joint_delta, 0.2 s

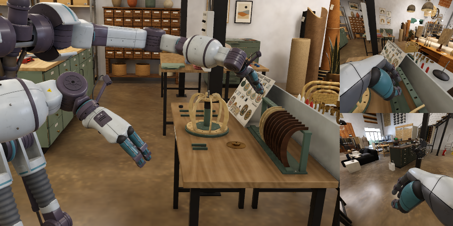R joints 67 56 -62 130 23 -77 114, 661 -153 1061, 36 44 -82, 83 -56 6, 14, tips 21 41 153, 34 75 155, 9 75 155. L joints 92 68 -84 77 33 -84 143, 763 781 1077, 52 29 -80, 42 -90 -6, 14, tips 21 -41 153, 33 -75 154, 9 -75 155. Torso joints 530. Base. Camera 1112 -870 1437, -43 85 -29, 89 46 2

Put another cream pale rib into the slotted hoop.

R499500500500499502500499t500500500i500500500m500500500 L516460495470503456506501t500499500i499500500m500500500 T501 B500500500
